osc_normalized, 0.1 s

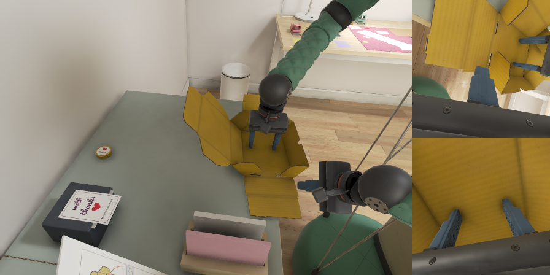R 531 -45 765, 0 0 -100, 100 2 0, 65. L 438 148 811, 44 -54 -71, 6 -78 63, 0. Base. Camera 637 595 1328, 10 -75 -65, -99 -14 2

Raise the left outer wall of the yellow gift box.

[0.000, 0.000, 0.000, 0.000, 0.000, 0.000, -0.18, -0.021, 0.029, -0.028, -0.040, -0.085, 0.065, 1.00, 0.000, 0.000, 0.000]
